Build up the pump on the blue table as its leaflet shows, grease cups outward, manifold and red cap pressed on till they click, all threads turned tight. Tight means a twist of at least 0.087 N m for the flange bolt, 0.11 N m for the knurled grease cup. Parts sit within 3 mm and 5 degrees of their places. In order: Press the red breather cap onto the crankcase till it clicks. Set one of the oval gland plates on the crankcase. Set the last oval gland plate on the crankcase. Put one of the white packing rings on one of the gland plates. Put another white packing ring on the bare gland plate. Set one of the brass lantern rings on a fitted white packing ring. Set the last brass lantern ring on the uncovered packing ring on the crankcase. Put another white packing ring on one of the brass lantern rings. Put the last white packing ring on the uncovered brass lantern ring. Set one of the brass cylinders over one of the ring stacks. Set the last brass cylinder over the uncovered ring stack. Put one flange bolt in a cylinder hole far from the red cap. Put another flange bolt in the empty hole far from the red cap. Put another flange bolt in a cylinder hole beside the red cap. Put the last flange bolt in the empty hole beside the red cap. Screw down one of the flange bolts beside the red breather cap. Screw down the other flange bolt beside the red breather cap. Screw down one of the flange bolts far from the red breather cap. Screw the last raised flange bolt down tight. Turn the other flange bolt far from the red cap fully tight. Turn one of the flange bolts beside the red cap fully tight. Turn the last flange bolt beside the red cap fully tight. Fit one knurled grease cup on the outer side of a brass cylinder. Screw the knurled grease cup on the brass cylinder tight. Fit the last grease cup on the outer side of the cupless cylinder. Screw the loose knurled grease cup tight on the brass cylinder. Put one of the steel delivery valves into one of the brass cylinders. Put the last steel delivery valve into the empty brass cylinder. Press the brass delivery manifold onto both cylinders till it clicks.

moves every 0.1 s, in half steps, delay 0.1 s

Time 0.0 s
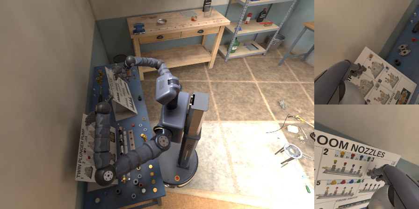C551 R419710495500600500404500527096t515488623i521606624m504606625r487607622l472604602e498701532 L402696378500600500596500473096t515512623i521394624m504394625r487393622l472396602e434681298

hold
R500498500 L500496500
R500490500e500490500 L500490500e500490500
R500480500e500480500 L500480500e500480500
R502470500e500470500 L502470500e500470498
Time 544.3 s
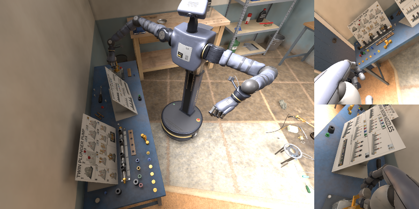C551 R388723560501600500479500402017t515531624i524561625m506564625r490542556l478541551e454636612 L578676375500600500595500532023t517479606i516427608m506456574r490460566l479461560e660650428

R498500502500528502500
hold
hold
hold
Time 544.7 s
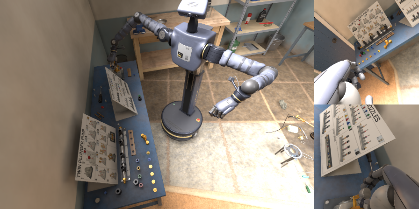C551 R388723560500600500462500408017t515531624i524561625m506564625r490542556l478541551e455633613 L578676375500600500595500532023t517479606i516427608m506456574r490460566l479461560e660650428

Rt501511497i499494498m500494498
Rt499500500i500499500m500499500
Rt500498500i500501500m500501500
Rt500497500i500502500m500503500
Rt500497500i500503500m500503500
R500500502t500495500i499506500m500505500r500499502l500499501
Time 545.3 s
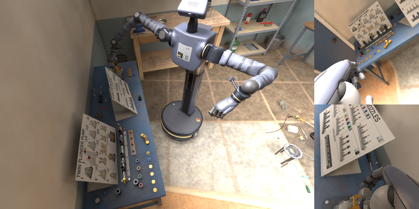C551 R388723560500600500462500408022t515528624i524564626m506567626r490542556l478541551e455633613 L578676375500600500595500532023t517479606i516427608m506456574r490460566l479461560e660650428

Ri499506500r501497503l501498505
Ri499505500m500502500r500499506l500499504
Ri500501500r500499504l500499503
Rr500500503l500499504
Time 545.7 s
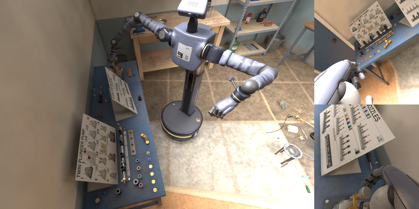C551 R388723560500600500462500408032t515524624i523571626m506570626r490540560l478540555e455633613 L578676375500600500595500532023t517479606i516427608m506456574r490460566l479461560e660650428

Rr500500502l501499504
Rr500500502
Rr500500502
Rr500500502l500500501
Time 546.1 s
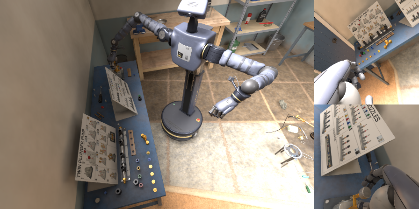C551 R388723560500600500462500407032t515523624i523570626m506570626r490540565l478539559e455633613 L578676375500600500595500532023t517479606i516427608m506456574r490460566l479461560e660650428

Rr500500502
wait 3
R500500500500496500500
R500500500500478500500
R500500500500456500500
R498500500500432500500
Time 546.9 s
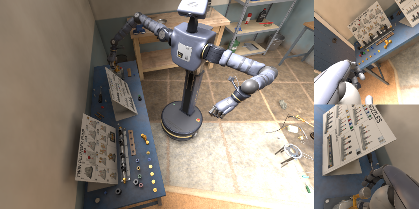C551 R388723560500600500472500404032t515523624i524570626m506570626r490540566l478539559e453637612 L578676375500600500595500532023t517479606i516427608m506456574r490460566l479461560e660650428

R498500500500416500500
R498500500502410500500
R500502500502410500500
R500502500502408498500
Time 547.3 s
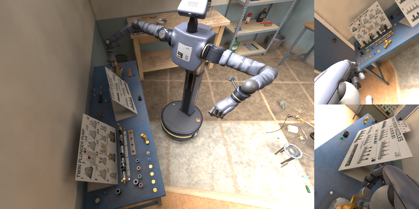C551 R388723560499600500532500405032t515523624i524570626m506570626r490540566l478539559e446655604 L578676375500600500595500532023t517479606i516427608m506456574r490460566l479461560e660650428

R500500500502408498500
R500500498502414500500
R500500498502424500500
R500498500502442500500
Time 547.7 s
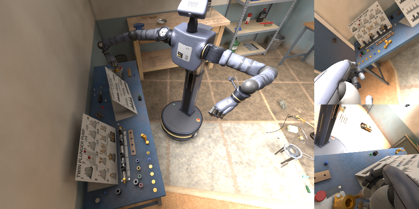C551 R388723560500600499582499443032t515523624i524570626m506570626r490540566l478539559e439665588 L578676375500600500595500532023t517479606i516427608m506456574r490460566l479461560e660650428

R500498500502462500500
R500500502502482500500
R500500502502494500500
R500500500
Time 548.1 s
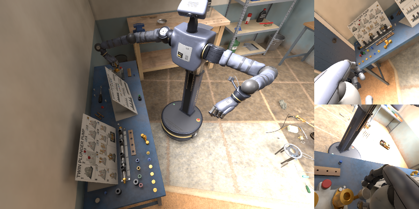C551 R388723560501600500593499464032t515523624i524570626m506570626r490540566l478539559e437666583 L578676375500600500595500532023t517479606i516427608m506456574r490460566l479461560e660650428

hold
hold
hold
Rt500509500i500491500m501491500
Rt500503499i500498499m500498499
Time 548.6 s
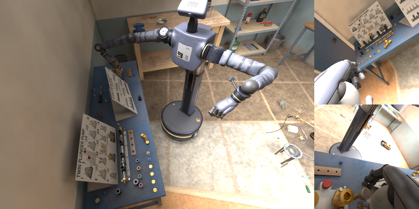C551 R388723560501600500594500465031t515524624i524570626m506570626r490540566l478539559e437666583 L578676375500600500595500532023t517479606i516427608m506456574r490460566l479461560e660650428

Rt501510498i500495499m500495498r500501499l501501499
Rt500499500i500494500m500494500r500500501l501500500
Rt500498500i500497500m500496500r500500501
Rm500502500
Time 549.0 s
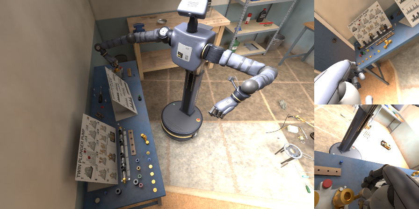C551 R388723560501600500594499465020t515528624i524563626m506564626r490540566l479539559e437666583 L578676375500600500595500532023t517479606i516427608m506456574r490460566l479461560e660650428

Rt500509498i499499499m500498498r500500499l500500499
Rt501517496i499494498m500493497r500500497l500500498
Rt501515496l501500497
Ri499493498r500500497
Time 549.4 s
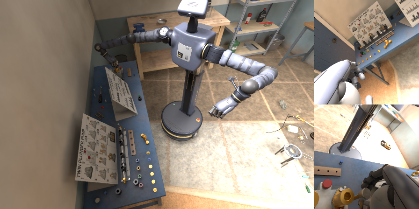C551 R388723560501600500594500465018t515530624i523562625m506564625r490540564l479539558e437666583 L578676375500600500595500532023t517479606i516427608m506456574r490460566l479461560e660650428

Ri499493498r500500497l501501497
Rr500500497
R500500500500512500500r500500497l500500498e504492511
R500500500500536500500r500500497l500500498
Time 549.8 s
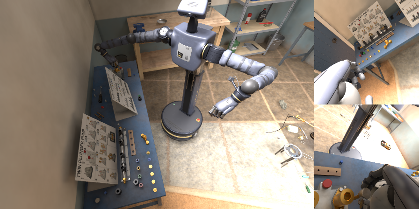C551 R388723560501600500593499464018t515529624i524562625m506563625r490540561l479540555e437665584 L578676375500600500595500532023t517479606i516427608m506456574r490460566l479461560e660650428

R500500502500562502500
R500500502500584502500
R500500502498596500500t502514496i499493498m499492497r500501498l500501498
R500500502498600500500t502516496i499492498m499491497
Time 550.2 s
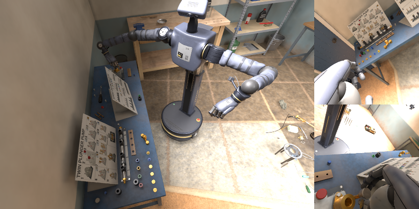C551 R388723560500600501565501424018t515530624i524562625m507564625r491540558l479540553e444660599 L578676375500600500595500532023t517479606i516427608m506456574r490460566l479461560e660650428

R500500502498600500500t502518494i498491497m499490496
R500500500500600500500t503519494r499501499l500501499
R500500502500590500500
R500500502498570500500r499502499e527434523
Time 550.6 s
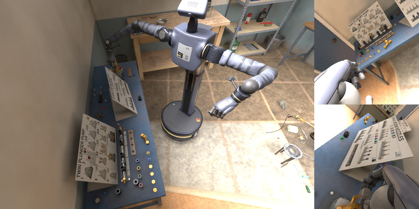C551 R388723560501600501498501400017t515530624i523562625m506563625r490541557l479541551e451640611 L578676375500600500595500532023t517479606i516427608m506456574r490460566l479461560e660650428

R500500502498544500500
R500500502500520502500
Rt502512497i499494498m500493497
R500500502500500500500t501513496i499493498m500492497
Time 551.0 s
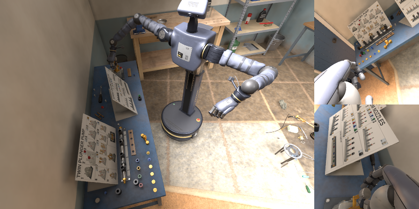C551 R388723560500600500471500404017t515530624i523562625m505564625r490542556l478541551e454635612 L578676375500600500595500532023t517479606i516427608m506456574r490460566l479461560e660650428

Rt502515495i499492497
Rt501513496i499492498
Rt501507499i499496499m500496499
Rt500499500i499500500m500499500
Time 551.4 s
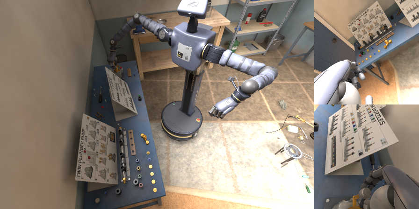C551 R388723560500600499471500404018t515530624i523562625m505564625r490542556l478541551e454636612 L578676375500600500595500532023t517479606i516427608m506456574r490460566l479461560e660650428

Rt500498500i500501500m500501500
Rt500497500i500503500m500503500
Rt500497500i500504500m500504500
Rt500497500
Ri500502500
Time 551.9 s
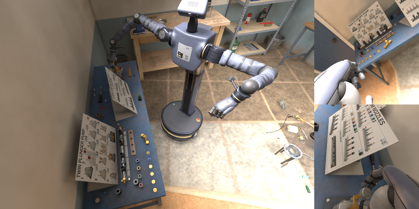C551 R388723560500600500472500404025t515527624i523566625m505568626r490542556l478541551e454636612 L578676375500600500595500532023t517479606i516427608m506456574r490460566l479461560e660650428

Rt500498500i500502500r500499502l500499501
Ri500502500m500501500r501497503l501497503
Rm501501500r500498506l500498505
Rr500499504
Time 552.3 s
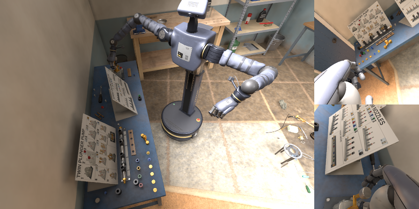C551 R388723560500600500471500404029t515525624i523569625m506569626r490540558l479539553e454636612 L578676375500600500595500532023t517479606i516427608m506456574r490460566l479461560e660650428

Rr500500503l500500502
Rr500500502l501500502
Rr500500502
Rr500500502
Rr500500502l500500502
Rr500500502
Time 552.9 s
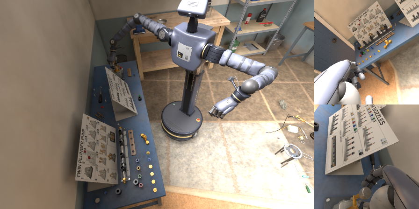C551 R388723560500600500472500404030t515524624i523569625m506570626r490540565l479539558e454636612 L578676375500600500595500532023t517479606i516427608m506456574r490460566l479461560e660650428

Rr500500502l500500502
hold
R500500500500488500500
R500500500500466500500
R498500500500440500500
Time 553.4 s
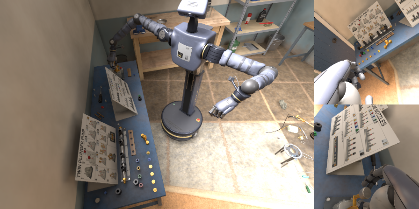C551 R388723560500600500482500402030t515524624i523569625m506570626r490540566l479539560e453638612 L578676375500600500595500532023t517479606i516427608m506456574r490460566l479461560e660650428

R496500501500418500500
R498502500500408500500
R500502500500406500500
R500500500502404500500
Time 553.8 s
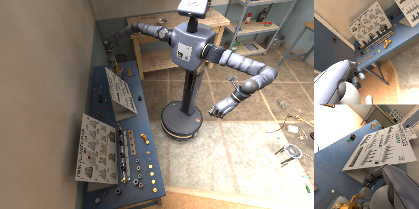C551 R388723560500600499544499410030t515524624i523569625m506570626r490540566l479539560e446656603 L578676375500600500595500532023t517479606i516427608m506456574r490460566l479461560e660650428

R500500500502404500500
R500498498502416500500
R500498498502440500500
R500498500502466500500
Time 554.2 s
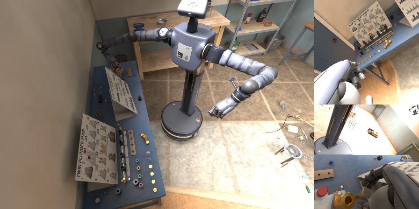C551 R388723560500600499587499450030t515524624i523569625m506570626r490540566l479539560e439665587 L578676374500600500595500532023t517479606i516427608m506456574r490460566l479461560e660650428

R500500500502486500500
R500500500
hold
hold
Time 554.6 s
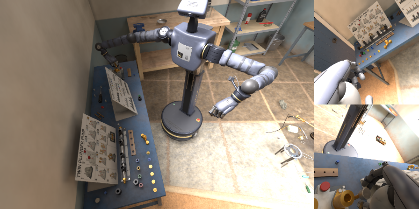C551 R388723560500600500590499455030t515524624i523569625m506570626r490540566l479539560e438665585 L578676375500600500595500532023t517479606i516427608m506456574r490460566l479461560e660650428

Rt500507501i500492500m500491500
Rt500502500i500498500m500498499
Rt501508498i500496499m500495498r500500499l500500499
Rt500500499i500494500m500499500r500501500l501500500
Rt500499500i500496500m500501500
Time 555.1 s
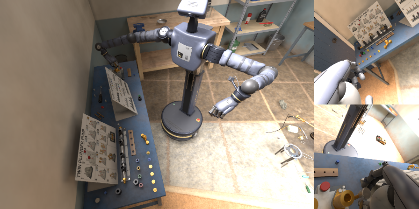C551 R388723560500600500589500455021t515528624i523564625m507565625r490540566l479539559e438665585 L578676375500600500595500532023t517479606i516427608m506456574r490460566l479461560e660650428

Ri500501500m500501500r500500501
Rt501508498i499499498m500497498r500500499l500500499
Rt501512497i499496498m500495498r500500497l500500497
Rt501509498i500496499m500496499
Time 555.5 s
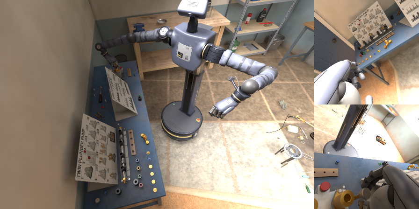C551 R388723560500600500589500455020t515529623i523563625m507565624r490540565l479539558e438665585 L578676375500600500595500532023t517479606i516427608m506456574r490460566l479461560e660650428

Rt501509498i500495499m499495499r500500497l501500497
R502498500500512500500t501511498i499494499m499494499r500500497l501501497
R502500500500534500500t501513497m499494498
R500500502500558500500t501515496i499494498m500493498r500500497l500500498
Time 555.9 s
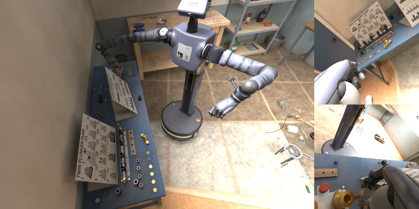C551 R388723560500600500584500446019t515529624i523562625m506563625r490540561l479540555e439665588 L578676375500600500595500532023t517479606i516427608m506456574r490460566l479461560e660650428

R500500502500578500500t502516496i499492498r500500497l500500498
R500500502500588500500t502518494i499491497m500492497l500500498
R502500502500592500500t503520493i499490497m500490496r500501498l500501498
R502500502498594500500r499501498
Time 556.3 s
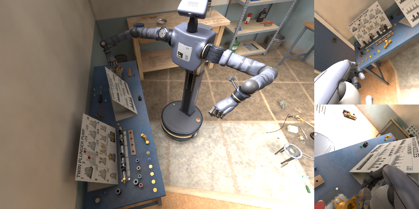C551 R388723560501600500538500407018t514530624i524562625m506564625r491541558l479540552e447656604 L578676375500600500595500532023t517479606i516427608m506456574r490460566l479461560e660650428

R500500500498594502500l500501499e535388550
R500500502500584500500r499501499l500501499
R502500502500566500500
R500500502500542500500
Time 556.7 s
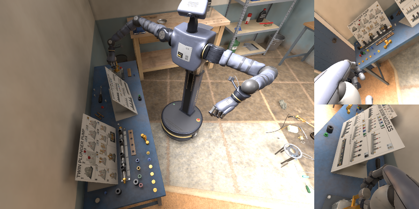C551 R388723560501600500480500402018t514530624i524562625m507564625r490542557l478541551e453637611 L578676375500600500595500532023t517479606i516427608m506456574r490460566l479461560e660650428

R500500502i498491497r500502499
R500500502500506502500
hold
R500500502500500500500
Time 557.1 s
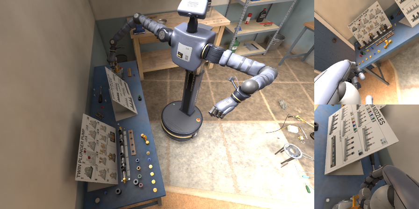C551 R388723560500600500471500404018t515530624i524562625m507564625r490543556l478541551e454635612 L578676375500600500595500532023t517479606i516427608m506456574r490460566l479461560e660650428

Rt502510497i499495498m499495498
Rt500499500i500499500m500499500
Rt500498500i500501500m500501500
Rt500497500i500502500m500502500
Rt500497500i500504500m500504500
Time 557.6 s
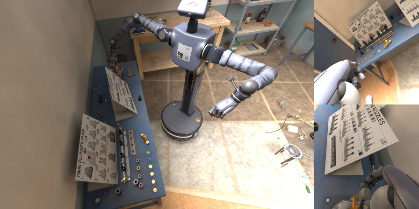C551 R388723560500600500471500404021t514528624i524564625m507566625r490543556l478541551e454635612 L578676375500600500595500532023t517479606i516427608m506456574r490460566l479461560e660650428

Rt500497500
Ri500503500m500503500
Rt500498500i500503500m500501500r500498502l500499502
Rr500499504l500498505
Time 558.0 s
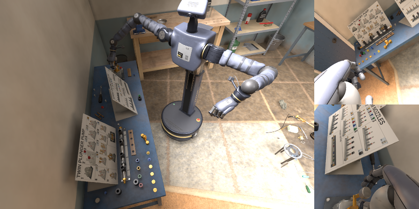C551 R388723560500600500471500404028t514525624i524568625m507570625r490543556l478541551e454635612 L578676375500600500595500532023t517479606i516427608m506456574r490460566l479461560e660650428

Rr500499504
Rt501499501r500499506
Ri499500500l501500502
Rr500499504
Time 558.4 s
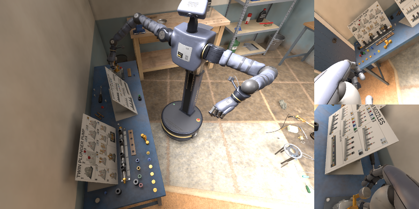C551 R388723560500600500471500404031t515524624i524570625m507570625r490541562l478539556e454635612 L578676375500600500595500532023t517479606i516427608m506456574r490460566l479461560e660650428

Rr500499503l501500502
Rr500500502l500500502
Rr500500501
Rl500500502
R500500500500488500500
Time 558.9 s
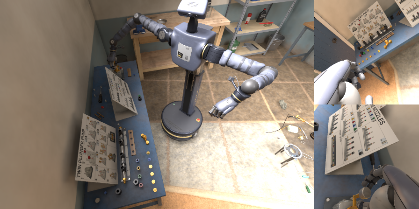C551 R388723560500600500471500404031t515524625i523570625m507570625r490540566l478539559e454635612 L578676375500600500595500532023t517479606i516427608m506456574r490460566l479461560e660650428

R500500500500468500500
R500500500500446500500
R498500500500426500500
R498502500500416500500
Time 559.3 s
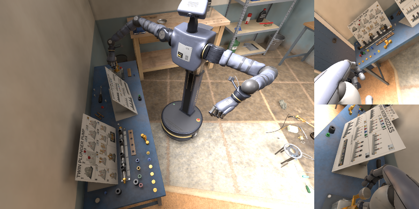C551 R388723560500600500508500400031t515524625i523570625m507570625r490540566l479539560e450645609 L578676375500600500595500532023t517479606i516427608m506456574r490460566l479461560e660650428

R500502500500414500500
R500502500502414500500
R500500500502412500500
R500498498502416500500
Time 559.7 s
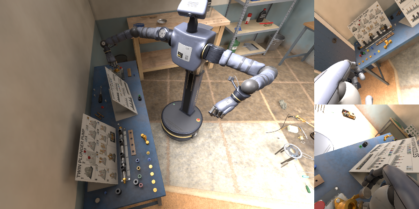C551 R388723560500600499565500424031t515524625i523569625m507570625r490540566l479539560e443663596 L578676375500600500595500532023t517479606i516427608m506456574r490460566l479461560e660650428

R500498498502426500500
R500500500502440500500
R500500500502456500500
R500500500502474500500
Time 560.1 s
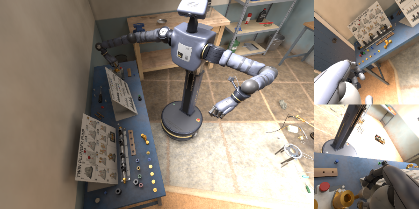C551 R388723560500600499592499460031t515524625i523569625m507570625r490540566l479539560e438666584 L578676375500600500595500532023t517479606i516427608m506456574r490460566l479461560e660650428

hold
hold
hold
Rt500509500i500492500m500492500
Rt500503499i500499500m500499500
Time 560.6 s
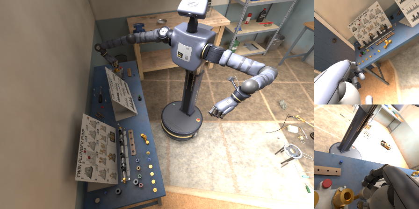C551 R388723560500600500593500465028t515525625i523568625m507568625r490540566l479539560e437666583 L578676375500600500595500532023t517479606i516427608m506456574r490460566l479461560e660650428

Rt501510498i500496499m500496499r500500499l500500499
Rt500500499i500495500m500495500r500500501l501500500
Rt500499500i500496500m500495500
Ri500496500m500501500r500500501
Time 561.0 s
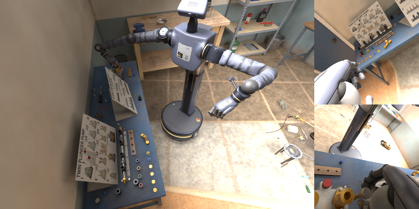C551 R388723560501600500593499464021t515527624i524563626m507564626r490540566l479539559e437666583 L578676375500600500595500532023t517479606i516427608m506456574r490460566l479461560e660650428

Rt500508498i500499499m500498498r500500499
Rt501517495i499496498m499494497r500500497l500500497
hold
Rt501514497i499495499r500500497
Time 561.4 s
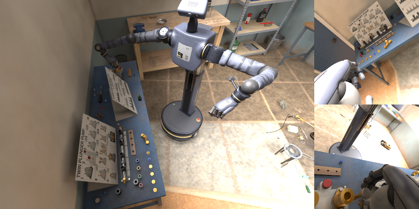C551 R388723560500600500593500464019t515530623i523563625m506564625r490540564l479539557e437666583 L578676375500600500595500532023t517479606i516427608m506456574r490460566l479461560e660650428

R502498500m500493498r500500497l501500498
Rr500500497l501501498
R502500500500512500500t501513496i499495498r500500497l501501498
R500500500500534500500r500500497l500500498
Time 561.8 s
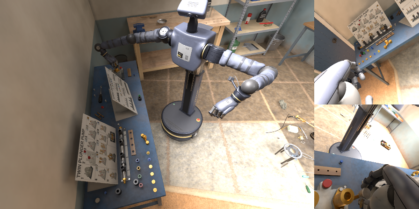C551 R388723560500600500592500461018t515529624i523562625m506564625r490540561l479540555e437666584 L578676375500600500595500532023t517479606i516427608m506456574r490460566l479461560e660650428

R500500502500558500500t501515495i499495498l500500498e518488549
R502500502500578500500r500501497l500500498
R502500502500588500500i499494498m500492497l500501498
R500498502500592500500t502517495i499493498
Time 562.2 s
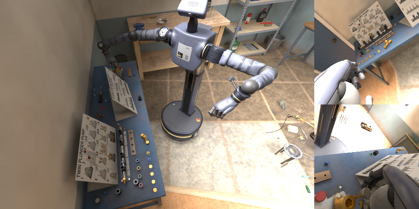C551 R388724560500600500561500421018t514530624i523562625m506564625r490541558l479540552e443662597 L578676375500600500595500532023t517479606i516427608m506456574r490460566l479461560e660650428

R500498500498594500500t503519494i499492498m500490496r499501499l500501499
R500498500498594502500l500501499
R502498502500584500500r500501499
R500500502500566500500r500501499e522426520
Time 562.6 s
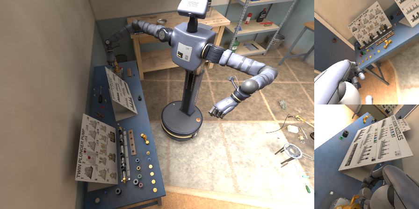C551 R388723560501600500500500400018t514531624i524562625m507564625r490542557l478542551e450642610 L578676375500600500595500532023t517479606i516427608m506456574r490460566l479461560e660650428

R500500502500542500500
R500498502498518502500
hold
R500500502500500500500
